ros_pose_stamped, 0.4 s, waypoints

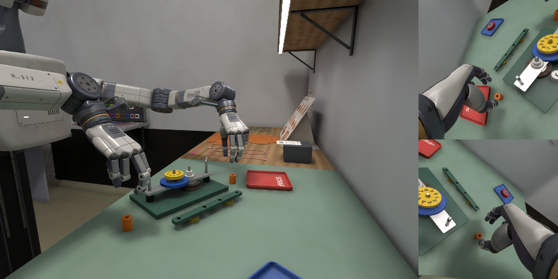R 509 -167 921, 0 2 -100, 97 -24 0, 50, tips 15 14 124, 24 79 126, 7 79 125, -10 40 66, -21 39 60. L 699 123 918, -1 -1 -100, -54 84 0, 50, tips 15 -14 125, 24 -79 126, 6 -80 125, -10 -40 66, -22 -39 60. Base. Camera 781 -603 1121, -20 96 -20, 98 20 0
right_pose: {position: {x: 0.5091, y: -0.1673, z: 0.9210}, orientation: {x: -0.789, y: -0.615, z: -0.007, w: 0.005}}
right_gripper: {position: 0.0501}
right_thumb: {thumb_x: 0.0151, thumb_y: 0.0142, thumb_z: 0.1241}
right_index: {index_x: 0.0239, index_y: 0.0793, index_z: 0.1256}
right_middle: {middle_x: 0.0066, middle_y: 0.0793, middle_z: 0.1251}
right_ring: {ring_x: -0.0098, ring_y: 0.0400, ring_z: 0.0661}
right_little: {little_x: -0.0214, little_y: 0.0392, little_z: 0.0595}
left_pose: {position: {x: 0.6988, y: 0.1227, z: 0.9178}, orientation: {x: 0.279, y: -0.960, z: 0.001, w: 0.008}}
left_gripper: {position: 0.0503}
left_thumb: {thumb_x: 0.0146, thumb_y: -0.0142, thumb_z: 0.1246}
left_index: {index_x: 0.0237, index_y: -0.0792, index_z: 0.1256}
left_middle: {middle_x: 0.0065, middle_y: -0.0799, middle_z: 0.1254}
left_ring: {ring_x: -0.0099, ring_y: -0.0401, ring_z: 0.0661}
left_little: {little_x: -0.0217, little_y: -0.0391, little_z: 0.0595}
base: {forward: 0.0000, left: 0.0000, turn_left: 0.000}

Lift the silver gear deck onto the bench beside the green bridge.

right_pose: {position: {x: 0.5136, y: -0.0939, z: 0.9520}, orientation: {x: -0.854, y: -0.520, z: -0.019, w: 0.012}}
right_gripper: {position: 0.0502}
right_thumb: {thumb_x: 0.0152, thumb_y: 0.0138, thumb_z: 0.1241}
right_index: {index_x: 0.0239, index_y: 0.0795, index_z: 0.1256}
right_middle: {middle_x: 0.0065, middle_y: 0.0795, middle_z: 0.1250}
right_ring: {ring_x: -0.0098, ring_y: 0.0400, ring_z: 0.0660}
right_little: {little_x: -0.0215, little_y: 0.0397, little_z: 0.0585}
left_pose: {position: {x: 0.6441, y: 0.0935, z: 0.9521}, orientation: {x: 0.389, y: -0.921, z: 0.008, w: 0.019}}
left_gripper: {position: 0.0509}
left_thumb: {thumb_x: 0.0148, thumb_y: -0.0138, thumb_z: 0.1246}
left_index: {index_x: 0.0237, index_y: -0.0794, index_z: 0.1256}
left_middle: {middle_x: 0.0064, middle_y: -0.0801, middle_z: 0.1253}
left_ring: {ring_x: -0.0099, ring_y: -0.0402, ring_z: 0.0660}
left_little: {little_x: -0.0215, little_y: -0.0394, little_z: 0.0594}
base: {forward: -0.0002, left: -0.0001, turn_left: 0.000}
